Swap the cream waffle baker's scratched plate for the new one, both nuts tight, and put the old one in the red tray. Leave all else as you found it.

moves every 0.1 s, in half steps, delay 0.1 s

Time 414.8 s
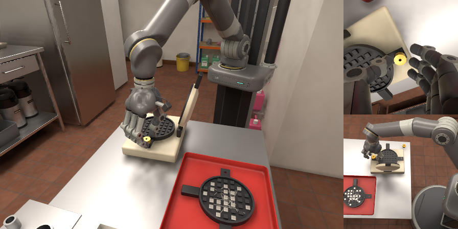C531 R478602385498600495456494410033t500471676i530527678m500528678r470527678e528491464

R499500502502402501500
R499500502502404501500
R500500500500404500500
R498500499500404500500
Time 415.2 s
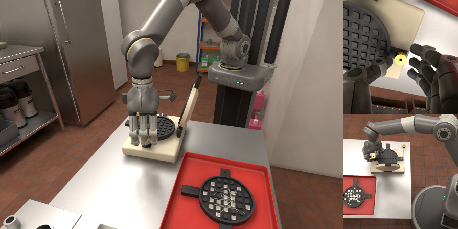C531 R478602385500600495520495402033t500471676i530527678m500528678r470527678e522493467

R500502500501404498500e465524516
R501500498500404500500
R499500502500404500500
R500502500500402500500
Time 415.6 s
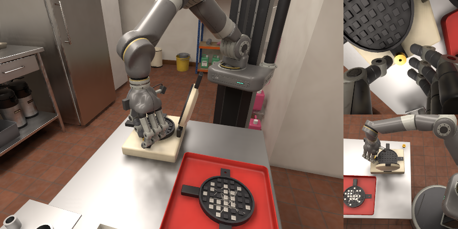C531 R478602385504600496582495443033t500471676i530527678m500528678r470527678e516497470

R497510498500402500500
R496512499502420501500t500504500i500496500m500495499r500496500
R500506500500458500500m500495499
Rt500504500i500496500m500495500r500496500
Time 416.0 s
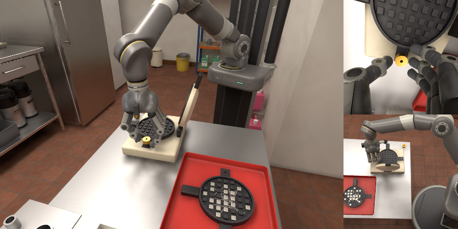C531 R477604385505600500600495504030t500472676i530525678m500526678r470526678e513501470

Rt500504500i500496500m500501500r500496500
Rt500501500i500501500m500500499r500501500
Rt500503499i500500499m500498499r500499500
Rt500505498i500499499m500496499r500499499
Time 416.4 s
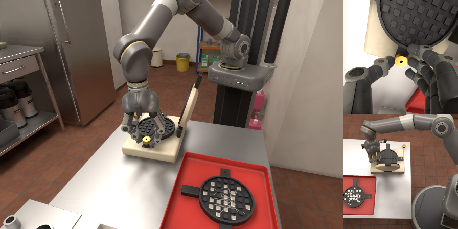C531 R477604385505600500600495505024t500476675i530522677m500524678r470522677e513501470

Rr500498499
Rt500506498i500497500m500496499r500497499
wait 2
Rm500495499
hold
R500500500500516500500
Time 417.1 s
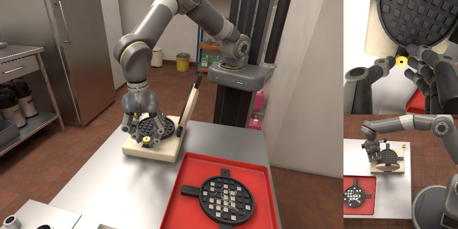C531 R477604385505600500600495505024t500477675i530519677m500524678r470520677e513501470

R500500500500554500500r500499500
R499498502500586500500e509486502
R500498503500596500500m500494499
R500500503500596500500
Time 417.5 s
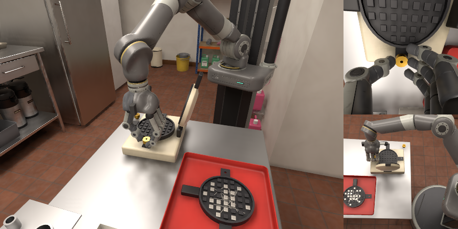C531 R477604385505600497591495459024t500477675i530519677m500525678r470519677e515498470

R502500501500594500500t500505499i500499500
R502500501500594500500
R502500501500594500500
R502500501500594500500
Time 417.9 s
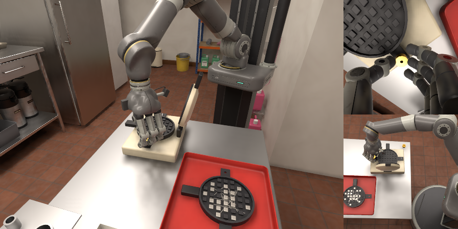C531 R478604386502600495540495409023t500478675i530519677m500525678r470519677e520494468

R503500500500594500500m500493498r500499500
R503500500500596500500e523490487
R506502499500598500500
R504500498498598499500
